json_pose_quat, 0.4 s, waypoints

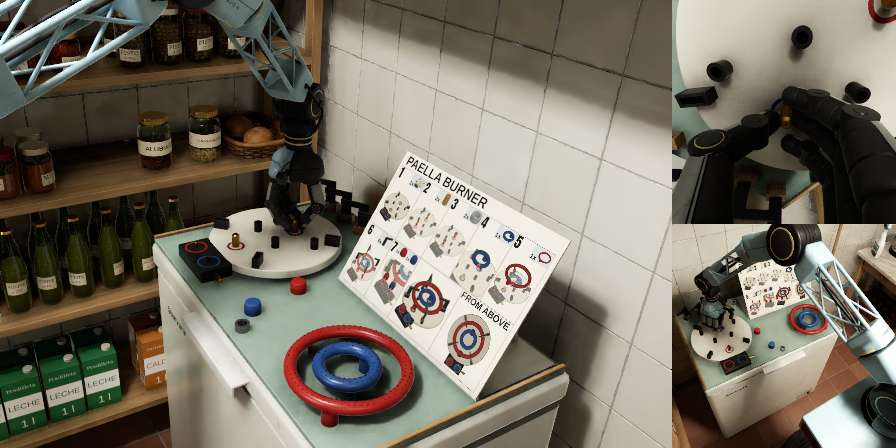R 820 255 924, 0 0 -100, -58 82 0, 10, tips 0 -16 175, 30 6 174, 0 18 179, -30 8 174. Base. Camera 119 -906 1623, 51 73 -46, 83 -55 5
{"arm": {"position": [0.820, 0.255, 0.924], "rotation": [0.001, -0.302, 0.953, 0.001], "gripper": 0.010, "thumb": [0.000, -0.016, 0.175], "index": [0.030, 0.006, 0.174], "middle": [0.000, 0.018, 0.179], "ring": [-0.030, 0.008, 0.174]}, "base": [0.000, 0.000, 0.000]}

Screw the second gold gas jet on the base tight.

{"arm": {"position": [0.819, 0.256, 0.925], "rotation": [0.003, 0.101, 0.995, 0.001], "gripper": 0.000, "thumb": [0.000, 0.000, 0.168], "middle": [0.000, 0.003, 0.174]}}
